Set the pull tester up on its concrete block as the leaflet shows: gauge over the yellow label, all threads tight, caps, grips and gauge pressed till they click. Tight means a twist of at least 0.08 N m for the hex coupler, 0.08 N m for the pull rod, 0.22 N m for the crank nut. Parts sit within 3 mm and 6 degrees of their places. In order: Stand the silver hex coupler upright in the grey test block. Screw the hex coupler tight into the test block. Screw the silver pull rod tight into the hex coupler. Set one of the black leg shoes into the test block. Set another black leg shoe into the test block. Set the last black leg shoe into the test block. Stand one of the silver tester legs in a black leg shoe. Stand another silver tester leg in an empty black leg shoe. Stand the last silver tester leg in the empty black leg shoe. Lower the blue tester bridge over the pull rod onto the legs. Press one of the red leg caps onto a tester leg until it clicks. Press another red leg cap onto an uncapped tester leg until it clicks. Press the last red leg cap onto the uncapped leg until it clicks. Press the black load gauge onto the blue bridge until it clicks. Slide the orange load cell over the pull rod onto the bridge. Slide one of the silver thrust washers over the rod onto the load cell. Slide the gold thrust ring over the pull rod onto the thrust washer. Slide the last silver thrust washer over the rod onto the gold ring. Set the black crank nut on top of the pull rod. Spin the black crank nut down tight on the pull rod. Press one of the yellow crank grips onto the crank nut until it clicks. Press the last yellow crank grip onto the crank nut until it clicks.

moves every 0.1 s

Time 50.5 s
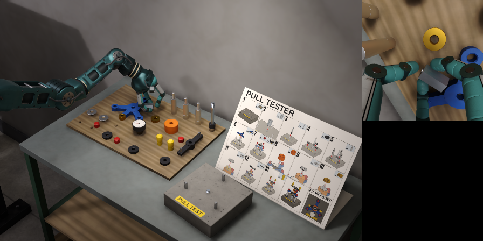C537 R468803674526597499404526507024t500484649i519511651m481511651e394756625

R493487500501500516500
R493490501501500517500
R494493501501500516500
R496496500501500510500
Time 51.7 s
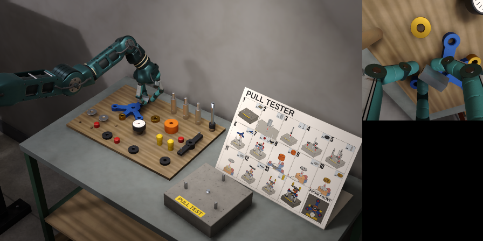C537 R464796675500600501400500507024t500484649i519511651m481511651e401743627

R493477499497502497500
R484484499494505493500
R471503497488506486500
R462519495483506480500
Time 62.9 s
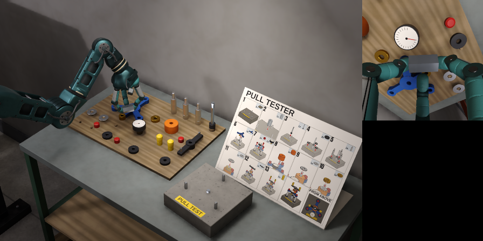C537 R448785647500600500403499523026t500475652i524514653m491505646e393767615

R527500463500511500500t500509497i483493492
R526500462499510500500i483493492m499501500
R524500461499510500500t500508497i483494492
R522499460500510499500i483494492
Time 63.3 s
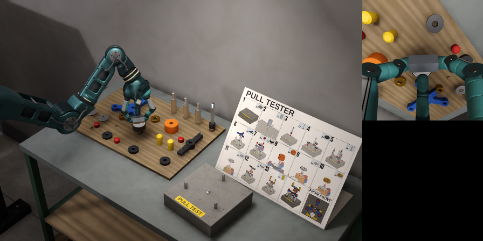C537 R459785631499600500408499538027t500474652i524514652m490506647e400767608

R520499459500510499500i482494492
R519499459499510500500t500510496i481493491m501499499
R518499458499510500500i480492491m502499499
R516500457500511500500i480492491
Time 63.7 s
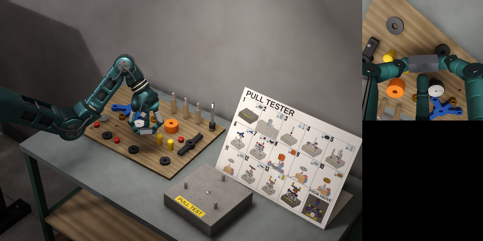C537 R466785616500600500413500549026t500475652i524514652m490506646e405767599

R513502457500511500500i480493491
R506506457500512500500i480493491
R498512459499513500500i480493491
R487521466499513500500i480493491
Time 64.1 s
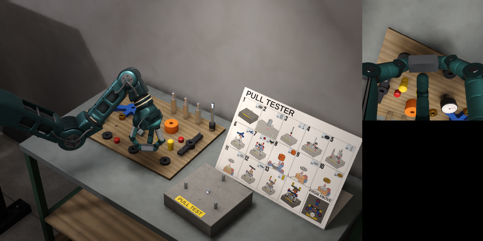C537 R469788598500600500423499564026t500475652i524514652m491505646e407770590

R478527475499513500500i480493491
R472530484500512500500i480493491
R471530491500510500500i480493491
R476525495499508500500i480493491
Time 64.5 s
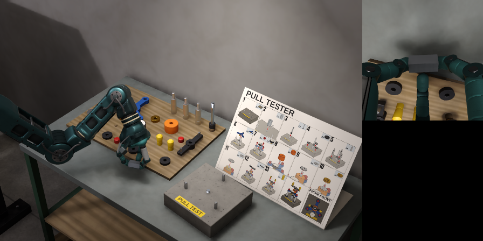C537 R458801589500600500436500577026t500475652i524514652m491505646e397780585

R482518497499506500500i480493491
R491509498i480493491
R497503499i480493491
R500500500500500501500i480493491
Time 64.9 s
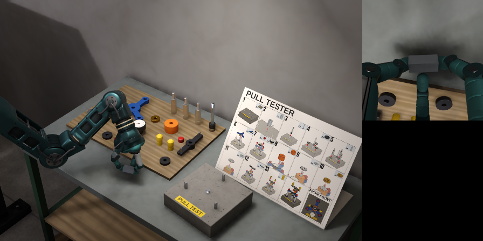C537 R454805589500600500439500580026t500475652i524514652m491505646e392784584

Ri480493491
R500500500i480493491
R500505500i480493491
R500510500t501510497i480493491
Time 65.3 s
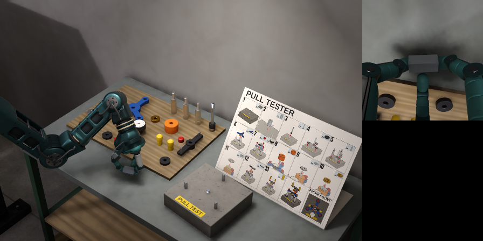C537 R454806589499600500439500580026t500475652i524514652m491505646e392784584

R500512500t501510497i480493491
R500511500t501510497i479493491
R499509500i480494491
R499507500t500507498i485495494m499500501
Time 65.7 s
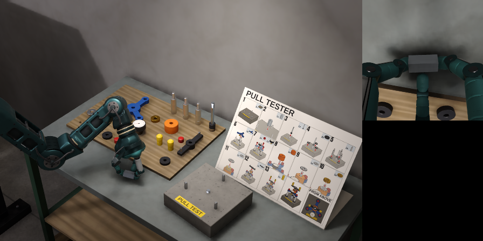C537 R454811589499600500439500580026t500474652i524514652m491505646e390785583

R500504500t500502499i495498498m499500500
Rt500499500i501500500
Rt500499500i501501500m499501500
Rt500498500i502501500m498501500
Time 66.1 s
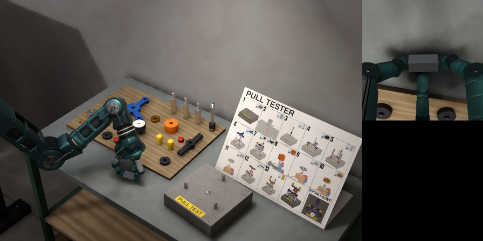C537 R454811589500600500439500580028t500473652i525514652m490506646e389785583

Rt500498500i503501500m497501500
Rt500494500i506503500m492505502
Rt500489500i509505500m484509505
Rt500490500i506504500m483510505
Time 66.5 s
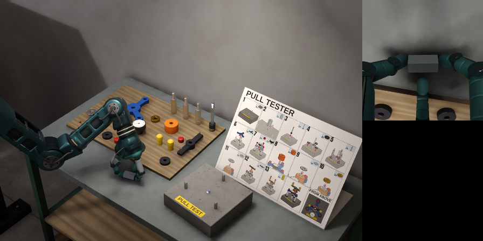C537 R454812589499600500439500580047t500464652i531518652m480512649e389786583

Rt500496500i502501500m487508504
R500499500t500501500m492505502
R500492500
R500483500
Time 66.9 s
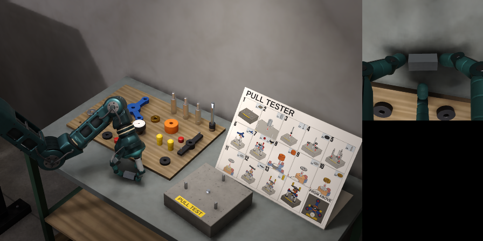C537 R454810589500600500439500580057t500463652i532519652m469518652e390785583

R500477500500500499500
R499476500499498497500
R496482500495493490500
R493489501492488484500t500503500i498499500m501499501
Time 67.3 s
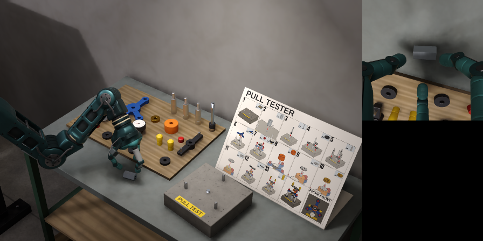C537 R454801589510599496435509575057t500463652i532518652m469518652e390785585

R490495501489485480500t500505500i496498500m503498501
R490498500487484478500t500505500
R490500500486485478500t500504500i496498500m504498500
R491501500485486479500t500503499i497498499m504498498
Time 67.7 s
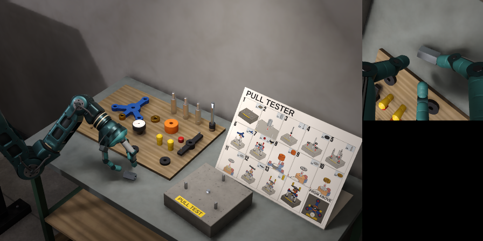C537 R450800588541590484428543555047t500469652i528516652m472516653e371794581

R491502500483486479500t500507498i491495497m510494497
R491503500482487480500t500501500i499499500m502499500
R492502500484489482500t500504499i495497499m506497499
R494502500486491486500t500497502i503502502m496502502
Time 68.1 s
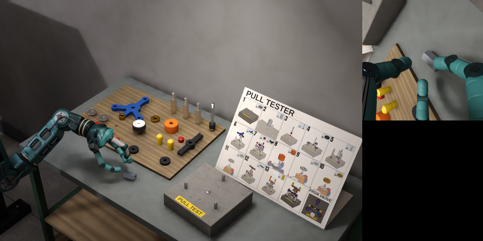C537 R448800588567569474437572529036t500473651i523513651m478513651e352798572

R497502500491494492500t500497501
R499502500497498497500
hold
R500500500
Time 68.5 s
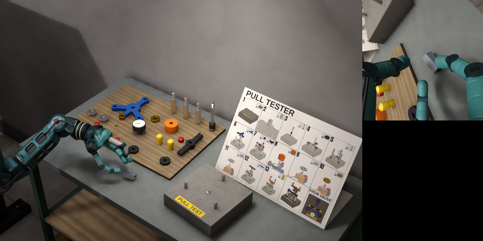C537 R447800588571565472440576523043t500470653i526515653m474515653e347798568

R501501500
R503506499
R505511498500501500500
R505514498
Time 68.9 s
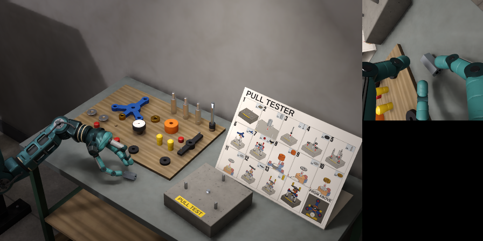C537 R448802587571565472440576524044t500469653i526515653m474515653e348798569

R505513498500501499500
R504512498
R503511498
R503510499
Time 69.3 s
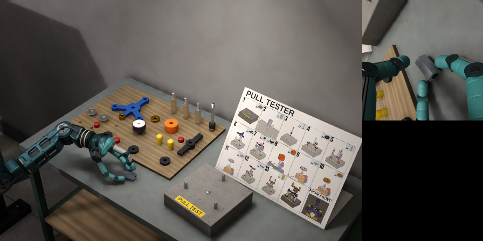C537 R450807587571564471441577524044t500469653i526515653m474515653e347798568

R503509499
R502506500
R501502500
hold
Rt500503500i498499500m503498500
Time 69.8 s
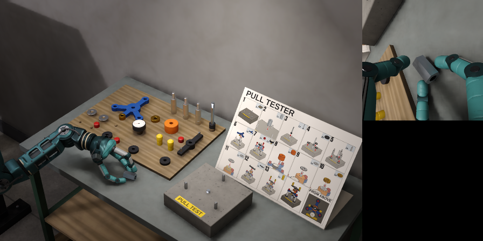C537 R451810586571564471441577524043t500469653i526515652m475515653e348798568

Rt500505500i496498500m505497500
Rt500505500
Rt500505500i496498500m505497500
Rt500505500i496498500
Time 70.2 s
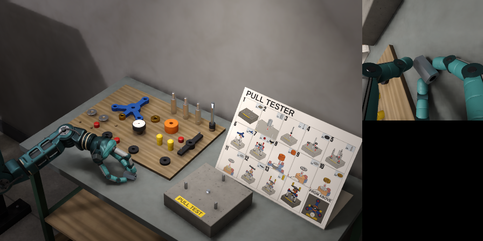C537 R451810586571564471440577524033t500475652i522513652m479512653e348798568

Rt500503499i496498499m504498498
Rt500504498i492496497m508496496
Rt500506497i489494495m511494495
Rm510494495
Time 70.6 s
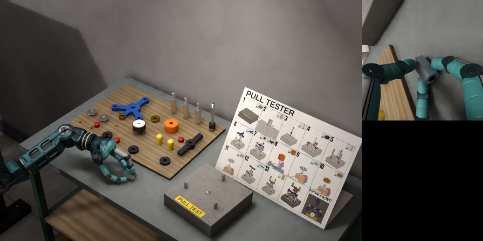C537 R451810586571564471440577524026t500481651i520512652m482511652e348798568

hold
hold
R501499499501500503500
R502497499502500506500
